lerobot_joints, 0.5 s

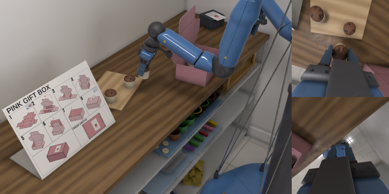R joints -1 6 108 0 -105 3, 496 -207 144, 16 0 -99, -4 -100 0, 30. L joints 37 3 111 -1 -98 3, 416 477 146, 21 18 -96, 65 -76 0, 48. Torso joints 798. Base. Camera -952 1143 1105, 72 -36 -59, -44 -90 0
{"right_j1.pos": -1.4, "right_j2.pos": 6.3, "right_j3.pos": 108.2, "right_j4.pos": -0.4, "right_j5.pos": -105.4, "right_j6.pos": 3.4, "right_grip.pos": 32, "left_j1.pos": 37.4, "left_j2.pos": 3.4, "left_j3.pos": 111.0, "left_j4.pos": -1.0, "left_j5.pos": -98.2, "left_j6.pos": 3.1, "left_grip.pos": 52, "t1.pos": 798.4, "forward.pos": 0.0, "left.pos": 0.0, "turn_left.pos": 0.0}

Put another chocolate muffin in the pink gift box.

{"right_j1.pos": -1.5, "right_j2.pos": 6.3, "right_j3.pos": 108.2, "right_j4.pos": -0.4, "right_j5.pos": -105.4, "right_j6.pos": 3.4, "right_grip.pos": 32, "left_j1.pos": 19.4, "left_j2.pos": -13.2, "left_j3.pos": 128.7, "left_j4.pos": -5.4, "left_j5.pos": -100.3, "left_j6.pos": 17.5, "left_grip.pos": 51, "t1.pos": 798.5, "forward.pos": 0.0, "left.pos": 0.2, "turn_left.pos": 0.0}
